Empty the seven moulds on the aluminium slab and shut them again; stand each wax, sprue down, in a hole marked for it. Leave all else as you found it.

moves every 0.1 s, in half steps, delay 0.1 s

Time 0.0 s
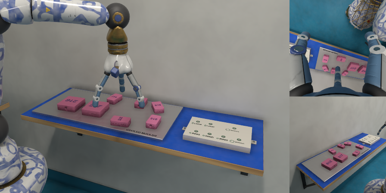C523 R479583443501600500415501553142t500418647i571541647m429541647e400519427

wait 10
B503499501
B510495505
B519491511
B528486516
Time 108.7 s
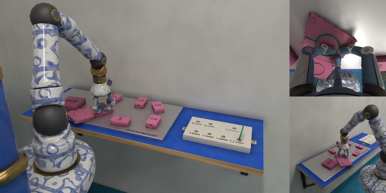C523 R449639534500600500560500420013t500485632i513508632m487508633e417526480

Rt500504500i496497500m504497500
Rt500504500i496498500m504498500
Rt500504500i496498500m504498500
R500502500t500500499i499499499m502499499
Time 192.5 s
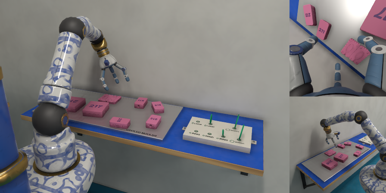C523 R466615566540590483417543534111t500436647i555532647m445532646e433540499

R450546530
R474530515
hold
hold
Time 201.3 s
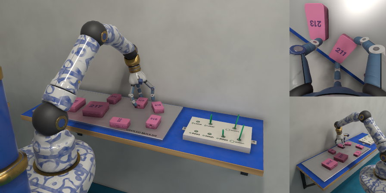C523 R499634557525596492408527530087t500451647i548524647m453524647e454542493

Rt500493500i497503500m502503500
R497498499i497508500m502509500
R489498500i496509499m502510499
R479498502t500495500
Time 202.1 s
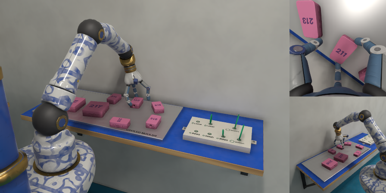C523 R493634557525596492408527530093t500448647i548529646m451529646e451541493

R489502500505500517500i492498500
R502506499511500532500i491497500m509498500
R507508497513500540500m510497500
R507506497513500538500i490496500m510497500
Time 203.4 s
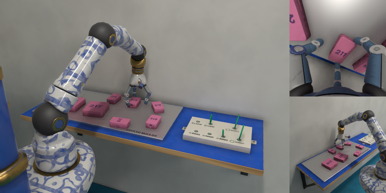C523 R491636557496600502405495531089t500453646i548527646m452527646e462543488

Rt500506500i491496500m509496500
Rt500509502i480489498m520489498
Rt500515500i468483493m532483493
Rt500517497i466483492m534483492
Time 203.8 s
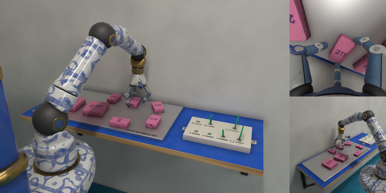C523 R491636557496600502405495531079t500465642i548525646m452525647e462543488

hold
Rt500507498i466489492
R500500500500500504500m534489492
R500502500503500512500
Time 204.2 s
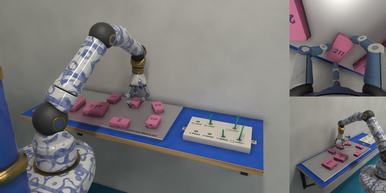C523 R491636557496600502405495531068t500474641i547518646m453519646e462543488

R500502500507500517500i466490492m534490492
R496504500506500515500
R492506501503500514500
R489506504504500516500
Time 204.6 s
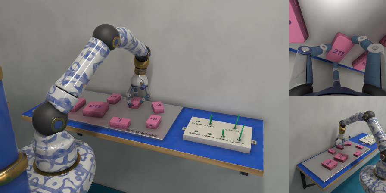C523 R491636557487599505406486531068t500475641i547518646m453518646e466544487

R491504504506500515500
R493502503506500515500
R494500502503500512500m535491492
R500494500
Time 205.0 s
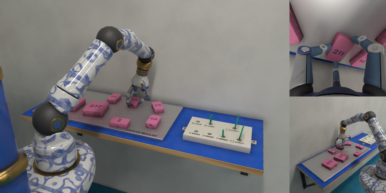C523 R489636558477597508408476530068t500475641i547518646m453518646e469546486

R502494499
R501496497501500502500i466491492
hold
hold
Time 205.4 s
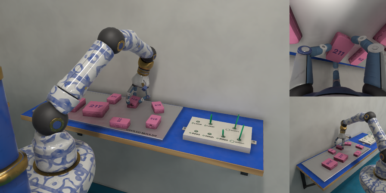C523 R489635558474596509408473530068t500474642i547518646m453518646e470547485

hold
Rt500501500i473496496m527496496
R500498500499500498500t500497501i480500498m520500498
Rt500494502i484502499m516503499
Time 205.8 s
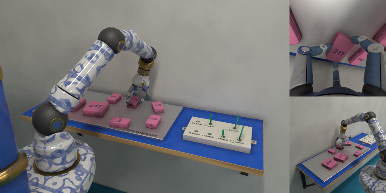C523 R489635557474596509409473530069t500473642i547519646m453519646e470547485

R500500500500500500500t500493502i488504500m513504500
Rt500492502i491502500m509502500
Rt500494501i493502500m507502500
R500498500t500495501i494502500m505502500
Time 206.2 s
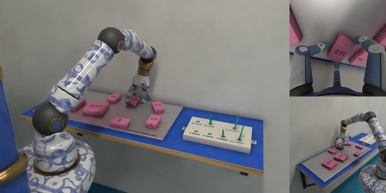C523 R489635557475596509408473530077t500466644i548522647m453523647e470547485

Rt500496501i495502500m505502500
Ri495502500m504502500
Rt500498500i496501500
R500494500498500494500i496501500m504501500
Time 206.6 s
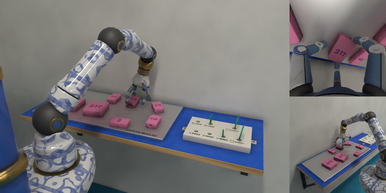C523 R489635557475596509408473530082t500461645i548524647m452525647e470547485

R502488499494500485500t500499500
R504480499490500469500
R507470497485500456500
R511466496484500455500i496500500
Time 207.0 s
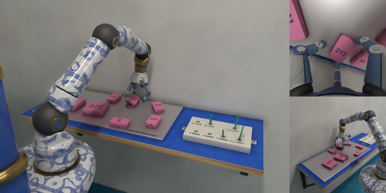C523 R491632557490599503406490531084t500459645i548526647m452526647e465544486

R516470496487500460500m504500500
R521480494490498469500
R523486493493498481500
R519492493496500491500
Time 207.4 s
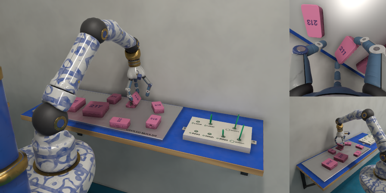C523 R494627556515599495406515531084t500459645i548526647m452526647e455539489

hold
hold
hold
hold
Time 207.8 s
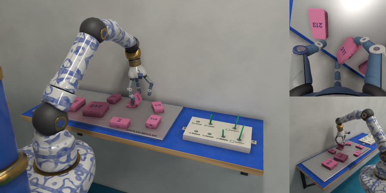C523 R497626555519598494407520530084t500459645i548526647m452526647e454539489

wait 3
R517504493503500514500
R534510489509500529500
R542518486513500534500
R536522488511500528500i496500500m503499500
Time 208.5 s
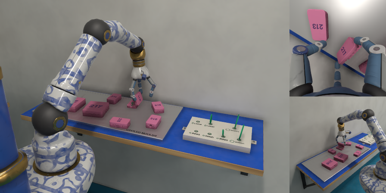C523 R499627554512599495406513531084t500459645i548526647m452527647e459541488

R527524492501500504500
R515526494492500473500
R501522497481500445500
R496520500476500432500
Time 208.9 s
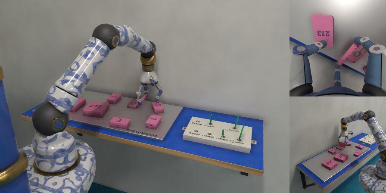C523 R506632552506600498405506531084t500459645i548526646m451526646e464543487

R493514505480500437500
R491508506485500452500
R494502502494498472500
R498500501497498488500
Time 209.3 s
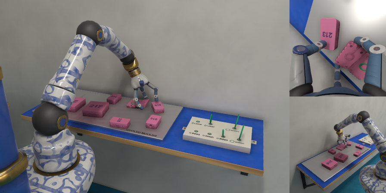C523 R506635552546587484417549527084t500459645i548526647m452526646e448543497

hold
hold
R500498500t500499500
R500490500t500494501i499500500m501501500
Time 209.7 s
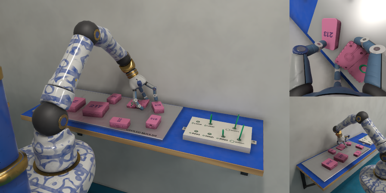C523 R506635552550585484419553526085t500459645i548527647m451526647e446543498

R500468500t500485501i503503500m498503500
R500452500t500480501i505504500m495504500
R500464500i505504500m495504500
hold
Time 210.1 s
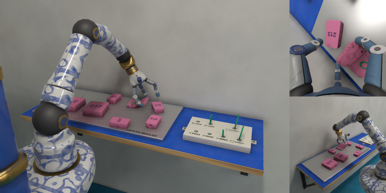C523 R506629552551585484419553526098t500446647i551529647m449529647e446540496

Ri502501500
hold
hold
hold
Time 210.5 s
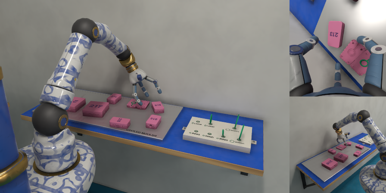C523 R506628552551585484419553526108t500438647i554531647m446531647e446540495

R489492494514524499500t500503500i499499500m501499500
R480486488529550497500t500509500i494496500m506496500
R481488490537566496500t500513500i490494500m510494500
R486494497542572497500t500509500i490494500m511494500
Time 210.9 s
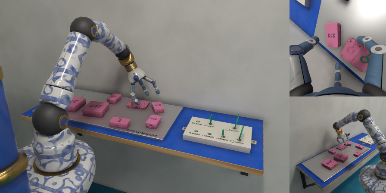C523 R504626551549586484426550546104t500441647i553530647m447530647e444538494

R488498498542574497500t500505500i489494500m511494500
R488498498540576497500t500503500i489494496m511494496
R489500500538576498500t500503500i489494493m510494493
R490500502536578499500t500507498i490494488m510494488
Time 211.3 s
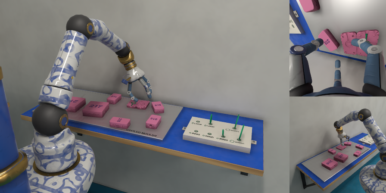C523 R501626550542590486466529589077t500451647i540523646m461523646e442537493

R490500502536580499500t500510493i490494490m510494490
R490502502533580498500t500512490i491495493m510494493
R489502500532578498500t500512488i492495497m508495497
R490502502532578500500t500511492i498499499m502499499
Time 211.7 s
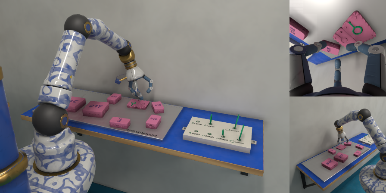C523 R499626551536593488517506598053t500460642i528516635m472516635e440537493

R490502502530582501500i497498499m503498499
R490502502528582500500t500505499
R490502502526580501500t500504500
R490502502526582501500t500495503i497498499m503498499
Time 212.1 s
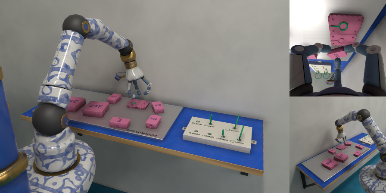C523 R496627551528595490575484564036t500473633i522512633m478512633e438537494

R491504504524582501500t500499500i490495495m509495495
R491504504522582502500t500503499i499500500m500500501
R492504501520584503500t500505498m498502501
R492504501520584503500i505503503
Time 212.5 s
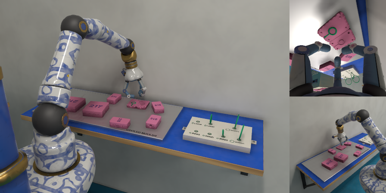C523 R494628552521597493598479505027t500473633i516509630m483509630e436537495

R491504504519584503500
R491504504517584504500
R491506506515584505500
R491508506513584506500
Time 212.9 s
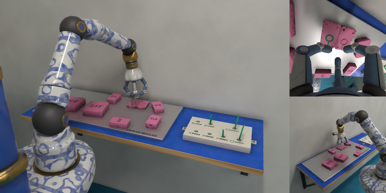C523 R491629552514599495581486443032t500476632i521512633m479512632e434539497

R491508506513584506500
R491508506511586506500
R491510506509584505500
R490512508507582506500
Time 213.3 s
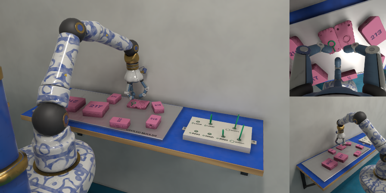C523 R490630554508600498538495408032t500476632i521512633m479512632e433541500

R492520512505576507500
R494526517505562507500
R497518514501536504500
R500506504501512502500
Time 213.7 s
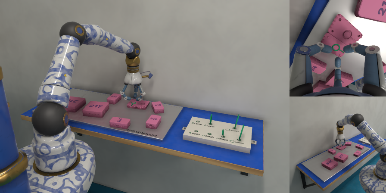C523 R487635557501600500476500403032t500476632i521512633m479512632e432545504

hold
hold
hold
R499504498
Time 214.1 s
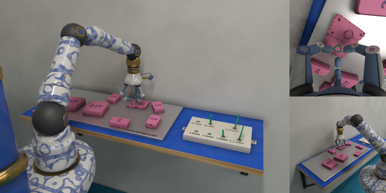C523 R487635557500600500470500404032t500476632i521512633m479512632e432546505

R499508498500502500500
R499512498
R500512500
R500510500
